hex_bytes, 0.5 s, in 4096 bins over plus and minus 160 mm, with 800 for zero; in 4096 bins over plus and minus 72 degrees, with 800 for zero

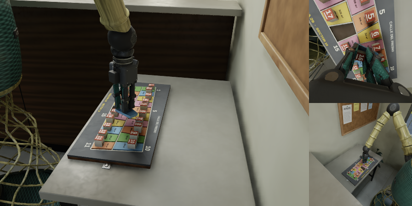R -97 455 802, -1 100 -1, 73 0 -69, 23. Base. Camera 541, 1 49 87, 100 -1 0

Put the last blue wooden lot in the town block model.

9904518BA7FA801480FF5800800800
